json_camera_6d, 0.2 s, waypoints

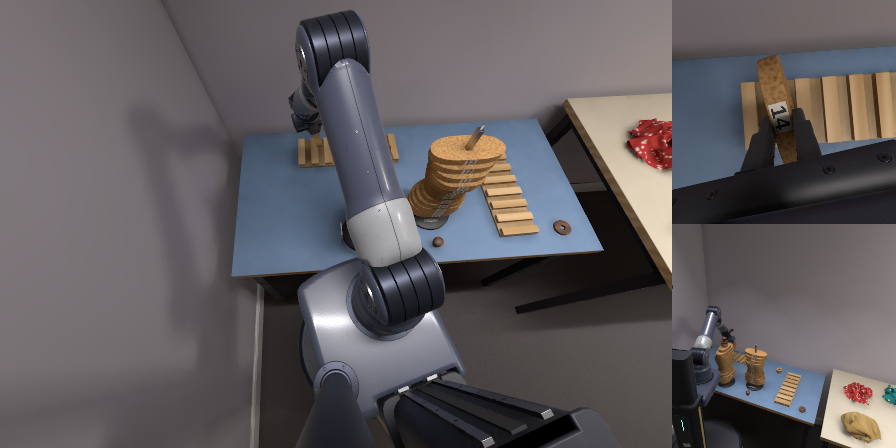R -75 -331 948, 3 -3 100, 95 -30 -4, 21. Base. Camera 876, 0 -42 -91
{"arm": {"position": [-0.075, -0.331, 0.948], "rotation": [-0.297, -0.955, -0.024, 0.955, -0.296, -0.037], "gripper": 0.021}, "base": [0.000, 0.000, 0.000]}

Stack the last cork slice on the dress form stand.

{"arm": {"position": [-0.043, -0.345, 0.907], "rotation": [-0.416, -0.906, -0.080, 0.909, -0.411, -0.073], "gripper": 0.000}, "base": [0.000, 0.000, 0.000]}
